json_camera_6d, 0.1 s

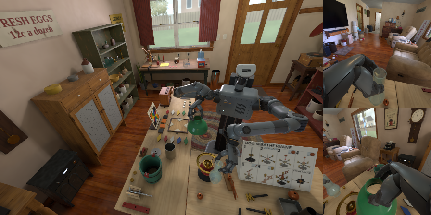R 257 76 973, 20 98 -9, -98 19 -10, 50, tips 17 12 124, 26 79 125, 6 78 125, -14 43 57. L 322 327 752, -56 74 37, -21 -56 80, 31, tips 16 -22 123, 26 -70 125, 6 -70 124, -13 -42 57. Base. Camera 1074, -11 -80 -59
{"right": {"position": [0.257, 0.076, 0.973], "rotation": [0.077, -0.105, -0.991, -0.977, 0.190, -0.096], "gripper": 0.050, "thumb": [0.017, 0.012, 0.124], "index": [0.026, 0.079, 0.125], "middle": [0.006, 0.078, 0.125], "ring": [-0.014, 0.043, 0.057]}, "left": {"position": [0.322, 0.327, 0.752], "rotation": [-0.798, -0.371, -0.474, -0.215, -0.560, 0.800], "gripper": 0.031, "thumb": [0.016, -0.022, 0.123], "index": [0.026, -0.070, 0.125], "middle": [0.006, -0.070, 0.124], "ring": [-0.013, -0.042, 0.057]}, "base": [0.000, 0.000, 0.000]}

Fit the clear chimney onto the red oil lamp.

{"right": {"position": [0.257, 0.075, 0.973], "rotation": [0.077, -0.106, -0.991, -0.977, 0.189, -0.096], "gripper": 0.035, "thumb": [0.020, 0.037, 0.120], "index": [0.026, 0.066, 0.123], "middle": [0.006, 0.066, 0.122], "ring": [-0.014, 0.043, 0.057]}, "left": {"position": [0.320, 0.289, 0.786], "rotation": [-0.808, -0.387, -0.445, -0.165, -0.576, 0.800], "gripper": 0.016, "thumb": [0.020, -0.051, 0.114], "index": [0.025, -0.055, 0.121], "middle": [0.006, -0.055, 0.119], "ring": [-0.013, -0.041, 0.057]}, "base": [0.000, 0.000, 0.000]}
